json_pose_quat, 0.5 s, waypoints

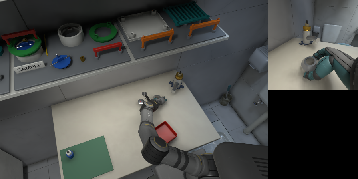R 552 0 23, 62 -12 -77, -16 -99 2, 46, tips 12 10 104, 18 68 105, 3 68 105. Base. Camera -10 374 1053, 54 -21 -81, -34 -94 1
{"arm": {"position": [0.552, 0.000, 0.023], "rotation": [0.038, 0.939, -0.073, 0.335], "gripper": 0.046, "thumb": [0.012, 0.010, 0.104], "index": [0.018, 0.068, 0.105], "middle": [0.003, 0.068, 0.105]}, "base": [0.000, 0.000, 0.000]}

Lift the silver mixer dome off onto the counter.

{"arm": {"position": [0.553, 0.000, 0.018], "rotation": [0.040, 0.938, -0.077, 0.335], "gripper": 0.051, "thumb": [0.012, 0.007, 0.105], "index": [0.018, 0.071, 0.105], "middle": [0.003, 0.070, 0.105]}, "base": [0.000, -0.001, 0.000]}
